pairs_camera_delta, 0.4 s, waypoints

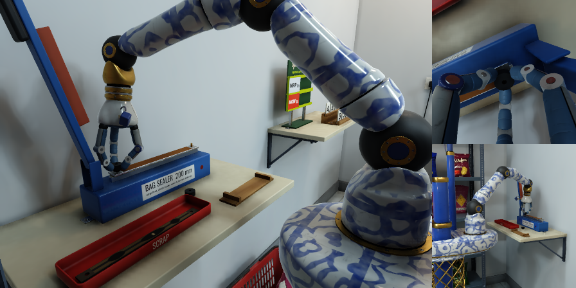R -234 46 671, -9 98 16, -100 -9 2, 20, tips 0 -18 145, 17 8 147, -15 11 145. Base. Camera 1194, -1 -96 -29

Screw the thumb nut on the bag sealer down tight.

position x=+0 y=-1 z=+1 rotation rx=-3.2 ry=+33.8 rz=+6.0 grip=-14 thumb thumb_x=+0 thumb_y=+12 thumb_z=-6 index index_x=-23 index_y=-7 index_z=-14 middle middle_x=+15 middle_y=-14 middle_z=-9 | base forward=+0 left=+0 turn_left=+0.0
